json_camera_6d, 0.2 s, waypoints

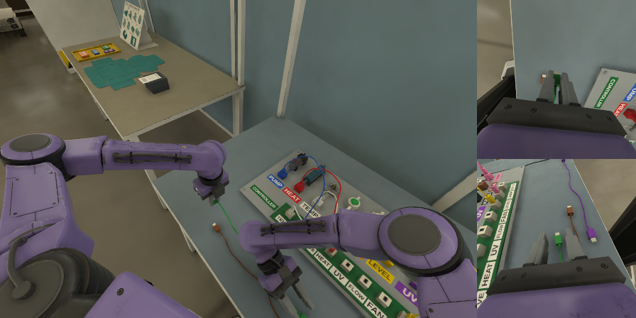R 158 376 530, 55 83 -9, -77 46 -43, 36. L -83 130 694, -4 65 76, 77 -46 43, 15. Base. Camera 691, 0 -68 -73
{"right": {"position": [0.158, 0.376, 0.530], "rotation": [0.319, -0.305, -0.898, -0.775, 0.461, -0.432], "gripper": 0.036}, "left": {"position": [-0.083, 0.130, 0.694], "rotation": [-0.634, -0.607, 0.480, 0.772, -0.463, 0.435], "gripper": 0.015}, "base": [0.000, 0.000, 0.000]}

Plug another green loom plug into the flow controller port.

{"right": {"position": [0.158, 0.376, 0.530], "rotation": [0.320, -0.303, -0.898, -0.775, 0.462, -0.432], "gripper": 0.036}, "left": {"position": [-0.083, 0.129, 0.691], "rotation": [-0.633, -0.567, 0.527, 0.774, -0.466, 0.428], "gripper": 0.000}, "base": [0.000, 0.000, 0.001]}
